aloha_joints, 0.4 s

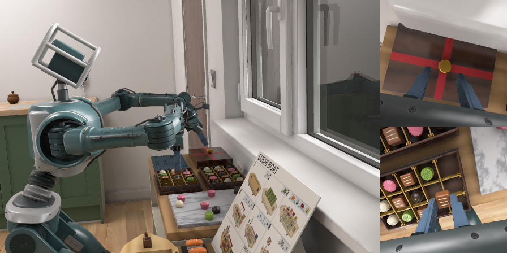R joints 94 24 -85 103 95 -96 83, 415 -49 88, 0 -1 -100, -6 -100 1, 25. L joints 101 58 -100 92 81 -70 37, 576 333 90, 42 1 -91, 1 -100 0, 46. Torso joints 271. Base. Camera 249 -1777 544, 12 98 -18, 99 -13 -5
[1.767, 1.013, -1.738, 1.613, 1.414, -1.214, 0.647, 0.42, 1.637, 0.421, -1.489, 1.800, 1.654, -1.667, 1.444, 0.22, 0.271, 0.000, 0.000, 0.000]

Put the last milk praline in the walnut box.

[1.767, 1.013, -1.738, 1.613, 1.414, -1.213, 0.646, 0.42, 1.603, 0.359, -1.507, 1.759, 1.614, -1.636, 1.397, 0.21, 0.271, 0.000, 0.000, 0.000]
